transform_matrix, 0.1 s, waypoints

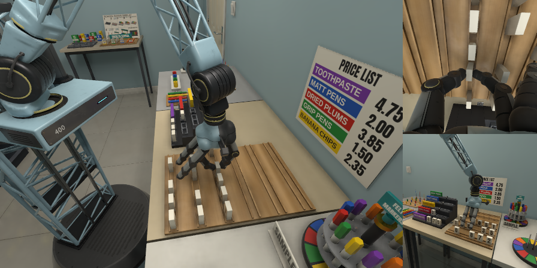R 662 30 59, 5 2 -100, -91 -41 -5, 10, tips 0 -19 175, 30 121 160, 0 15 178, -30 121 160. Base. Camera 748 -404 525, -23 76 -61, 96 27 -3
matrix: 0.407 -0.912 0.047 0.662 -0.913 -0.407 0.017 0.030 0.003 -0.050 -0.999 0.059; gripper: 0.010; thumb: 0.000 -0.019 0.175; index: 0.030 0.121 0.160; middle: 0.000 0.015 0.178; ring: -0.030 0.121 0.160
base: 0.000 0.000 0.000

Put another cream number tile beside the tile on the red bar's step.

matrix: 0.407 -0.912 0.048 0.662 -0.913 -0.407 0.018 0.030 0.003 -0.051 -0.999 0.063; gripper: 0.000; thumb: 0.000 -0.010 0.172; index: 0.030 0.115 0.165; middle: 0.000 0.001 0.172; ring: -0.030 0.116 0.163
